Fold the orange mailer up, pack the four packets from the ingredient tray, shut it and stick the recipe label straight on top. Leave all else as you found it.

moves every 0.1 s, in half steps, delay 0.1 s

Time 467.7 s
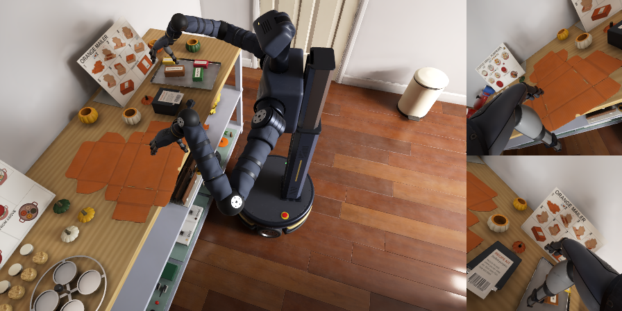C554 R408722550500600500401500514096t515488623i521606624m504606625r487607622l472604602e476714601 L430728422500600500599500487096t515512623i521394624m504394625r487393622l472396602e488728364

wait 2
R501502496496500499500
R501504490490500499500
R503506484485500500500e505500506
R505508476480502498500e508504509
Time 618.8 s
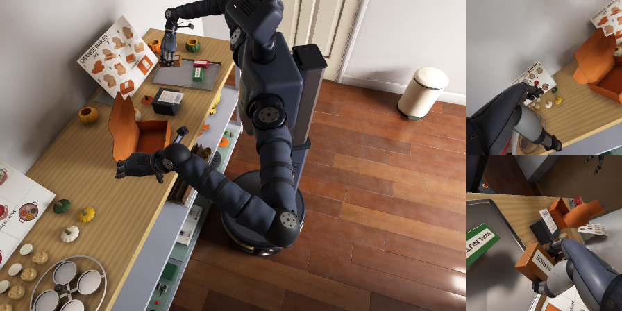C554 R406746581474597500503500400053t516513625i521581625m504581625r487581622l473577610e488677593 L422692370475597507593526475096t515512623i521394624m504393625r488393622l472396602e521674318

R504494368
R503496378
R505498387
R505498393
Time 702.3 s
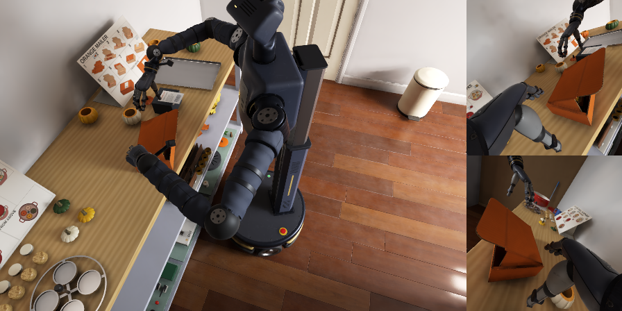C554 R393740496503596472454477415096t515488623i521606624m503607625r487607622l472605602e463700579 L408731413495596526573521436096t515512623i521394624m504394625r488393622l472395602e484686328

R449500412521466513500 L510454549475464505500
R446504402523464515500 L506470529486478504500
R445506398524462518500
R455506413521468515500
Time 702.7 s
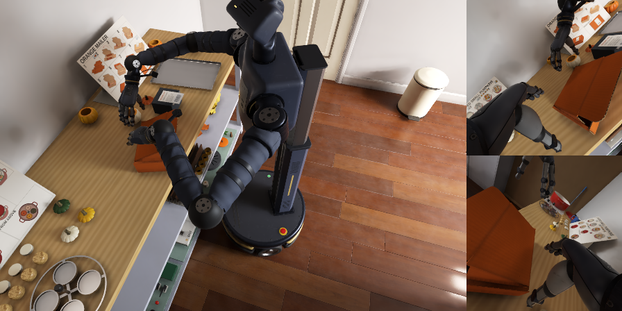C554 R381741476498599489480489403096t515488623i521606624m503607625r487607622l472605602e442704557 L410722422488599507586514451096t515512623i521394624m504394625r488393622l472395602e473683334

R471506437516478511500
R490520472508488507500 L501500502
R503540497
R511566503e511522505
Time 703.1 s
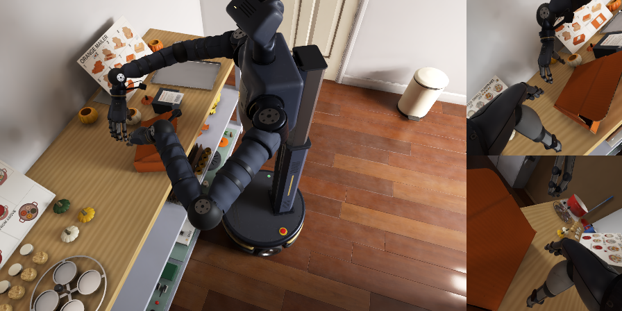C554 R374743462491600500499500400096t515488623i521606624m503607625r487607622l472605602e432702540 L410722421488599507586514451096t515512623i521394624m504394625r488393622l472395602e473683334

R516576501e515528507
R519560499
R519536499
R516518501 L502500499
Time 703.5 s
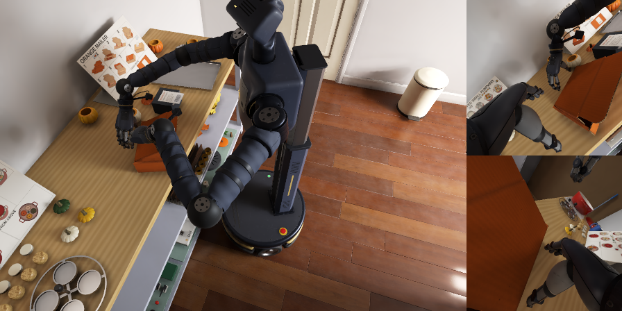C554 R377758462491600500499500400096t515488623i521606624m503607625r487607622l472605602e435708541 L410722422488599507586514451096t515512623i521394624m504394625r488393622l472395602e473683334

R515510500
R510504503
hold
hold
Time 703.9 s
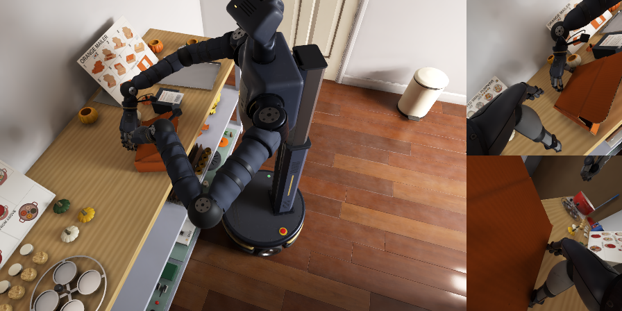C554 R380760463491600500499500400096t515488623i521606624m503607625r487607622l472605602e437710542 L410722422488599507586514451096t515512623i521394624m504394625r488393622l472395602e473683334

hold
L506520543496496493500
L512540585493492488500
Ri501500500 L511536603496492493500
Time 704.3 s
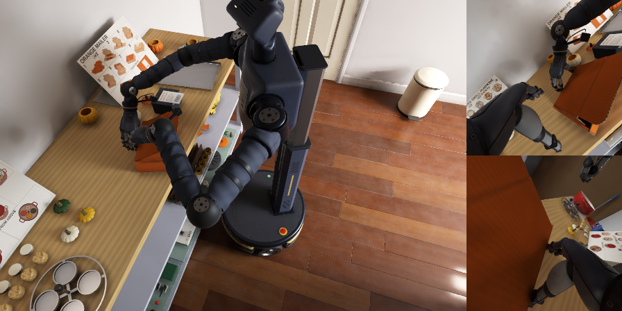C554 R380760462491600500499500400096t515488623i520606624m503607625r487607622l472605602e437710543 L410724425490599506587512452096t515512623i521394624m504394625r488393622l472395602e470684337

Rt501500500 L508522605498492499500
R501498498 L506510598501492504500e439518584
L506506585504492507500e452512575
Ri501501500 L506512556504496507500
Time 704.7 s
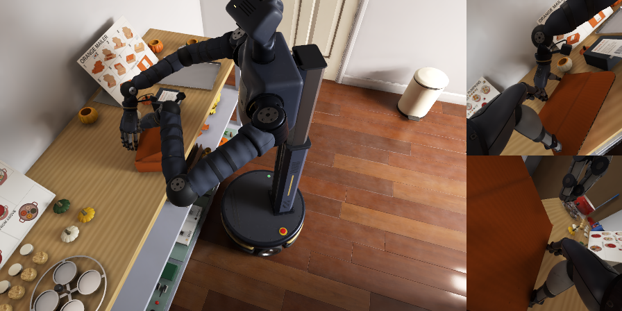C554 R380760463491600500499500400096t515488623i521605625m503607625r487607622l472605602e437710542 L412730447492600504590509458096t515512623i521394624m504394625r488393622l472395602e454689355

L511524526502498507500
Ri501502499 L517538507503500505500
R502500501 L525550501503502505500
R502500501 L526556497503500505500t501500500
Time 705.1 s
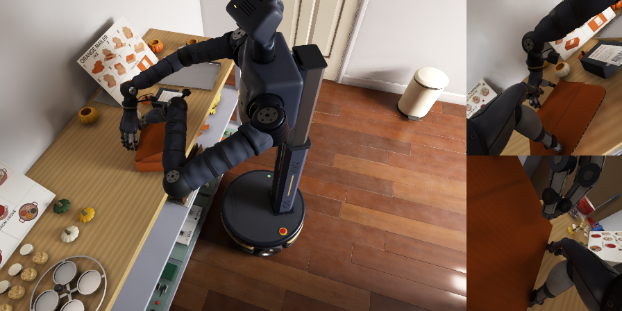C554 R380760463491600500499500400096t515488623i521605624m503607625r487607622l472605602e437710542 L414735456487599506591514460096t514513623i521394624m504394625r488393622l472395602e451694362

L523558499503500505500t501500500
L521552500502500507500e516534494
L517548499502500507500e516530496
L511542499505500510500e521536494
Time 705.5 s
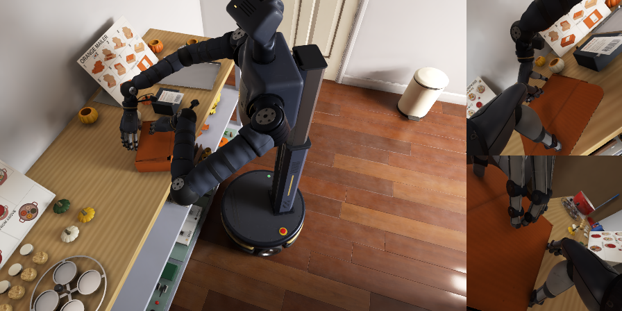C554 R380760463491600500499500400096t515488623i521606624m503607625r487607622l472605602e437710543 L419747456483598507590518460096t515511623i521394624m504394625r488393622l472395602e455703361

L507536498507500517500t501501500e526540489
L503532497510500522500e529538486
L502532494510500522500
Ri500499500 L493530494510500522500
